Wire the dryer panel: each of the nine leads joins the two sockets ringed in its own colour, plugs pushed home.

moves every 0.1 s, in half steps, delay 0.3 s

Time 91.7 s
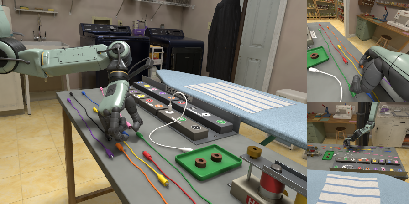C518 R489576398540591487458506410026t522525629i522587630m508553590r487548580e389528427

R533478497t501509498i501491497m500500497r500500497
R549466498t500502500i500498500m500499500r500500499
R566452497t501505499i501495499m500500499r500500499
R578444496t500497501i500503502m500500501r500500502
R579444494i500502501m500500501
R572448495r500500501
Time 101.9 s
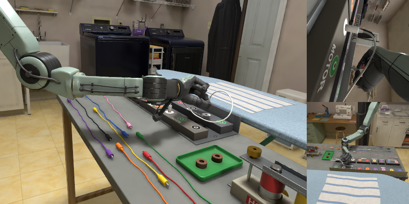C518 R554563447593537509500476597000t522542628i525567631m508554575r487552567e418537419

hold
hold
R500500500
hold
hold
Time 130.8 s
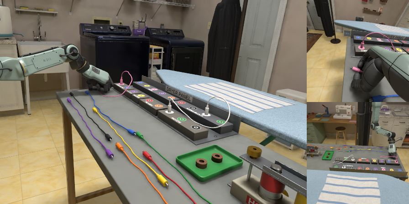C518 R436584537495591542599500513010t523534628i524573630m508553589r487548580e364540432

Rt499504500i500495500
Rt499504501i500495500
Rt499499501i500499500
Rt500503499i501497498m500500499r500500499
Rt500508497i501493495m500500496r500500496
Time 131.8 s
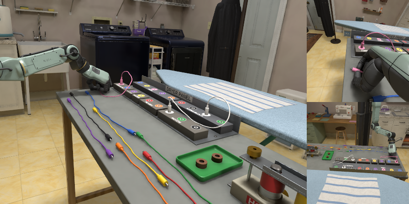C518 R436584537495590542599500513000t523539627i525565630m508553586r487549576e364540432

Ri502490495m500500496r500501497
hold
R502504499t501514494i502488493m500500497r500501497
R502496499500498500500t501517493i501485491m500501497r500501497
R503482498497494500500t501517492i502485491
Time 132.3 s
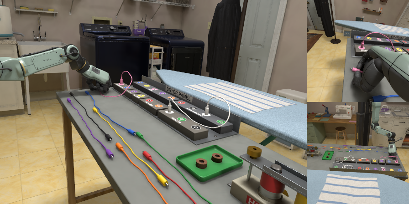C518 R436584537495590542599500513000t523540628i526565630m508553580r487549572e364540432

R509456498493490498500t502516493r500501498
R519432498490484497500t501511495i501489494m500501499r500502498
R533414497481474495500t501509496i502491495
R547404499473466491500t501508497i502492496r500501500
R559408497467460487500t501510496i502490495
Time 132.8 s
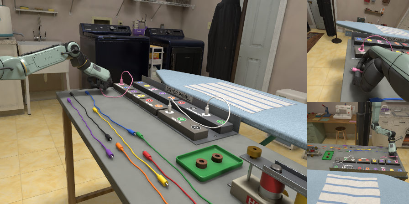C518 R437579537494591540599499517000t523540628i525565631m509554576r487551568e365540433

R568416496464458483500t502513494i502488493
R572432495464454477500t501511495i501489494
R574448494465450474500t501513494i502488493
R576462494466448469500t502515492i503486491
R579472494469448463500t502517491i503485490r500499500
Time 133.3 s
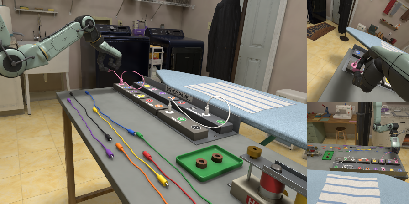C518 R451556535495599513588498548000t523540629i525565631m508555575r487552567e379536448

R578484493473448462500t503518491i502483489
R575494492478448459500
R574502494483450458500
R569512492488452459500
R568518493491454459500
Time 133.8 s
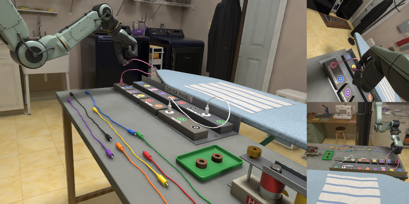C518 R473546532525596487554497584000t523540629i525564631m508555575r487552567e392529457

R562524492495458461500
R555528493499462466500
R549536492501466469500
R545544493504470472500
R539550495504474476500
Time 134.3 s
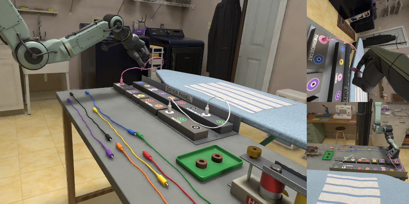C518 R494548530563577497510496599000t523540629i525564631m508555575r487552567e395530451

R529552495505482481500
R518550497503488488500
R508540497502494493500
R502526499t502514493i503487492
R499516498t501509496i502491495m500500499r500501499
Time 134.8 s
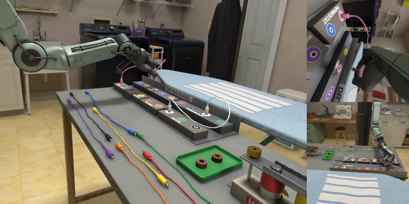C518 R507559530578560516483495598000t523540629i525564631m508555575r487552567e397531446

Rt501508496i502492496r500501500
Rm500499500
Rm500500501r500500501
hold
hold
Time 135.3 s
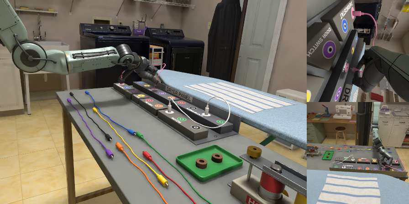C518 R508566530580557519481494598000t523540629i525565631m509555574r486552566e397531446

R496500501501500489500
R492502499506500478500
R489504499506502472500t501510496i500491495
R492504499505502474500t501509496i500492495
R492504499504500479500t501510495i501491494
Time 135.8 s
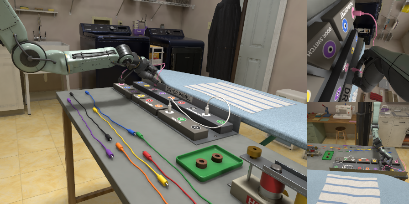C518 R508566530581555519480495598000t523540629i526565631m508554575r487552567e396531445

R496506498503500488500t501509496i501492496
R499508498502502493500
R500512500
R499516498
R500514500
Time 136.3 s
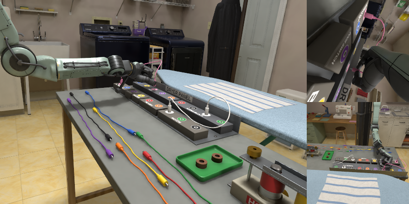C518 R506566529591536521480494598000t523540629i525565631m508554575r487552567e390534443

R500510500
Rt502510495i502490494
Rt503512494i503489493
Rt503514493i503487492
Rt503515493i502485491
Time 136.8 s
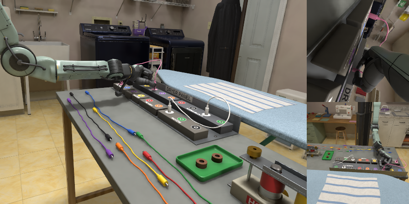C518 R506568529592535520481494598000t522540629i525565631m508555575r487552567e390534443

Rt503517492i500483489
Rt504518491
hold
hold
R500502500503500500500
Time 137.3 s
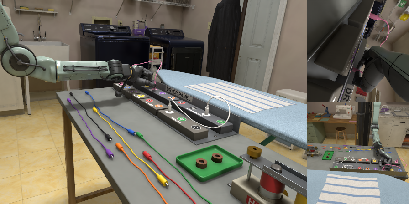C518 R506569529591535520481494598000t522540628i525565631m508555575r487552567e390534443

R499502498506500501500t505525485i505477483r500499500
R499504498504500502500t505528483i505475480
R500508500504498502500t505530482i506473479
R498512501
R498520501
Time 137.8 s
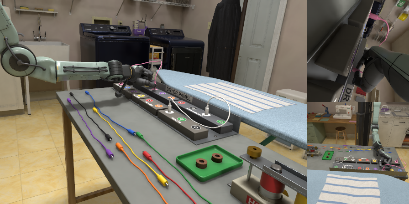C518 R506569529591535521481492598000t522541628i525565631m508555575r487552567e389534442

R500524503
R500526503
R498530501
R500534503
hold
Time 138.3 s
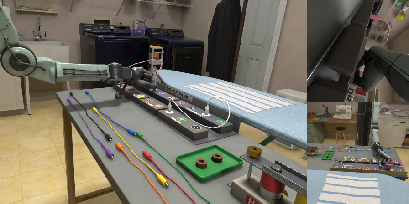C518 R506571529591535522480490597000t521542629i525565632m508555575r487551567e390534443

Rt507528483i507472478
R501530502
hold
hold
R501514502
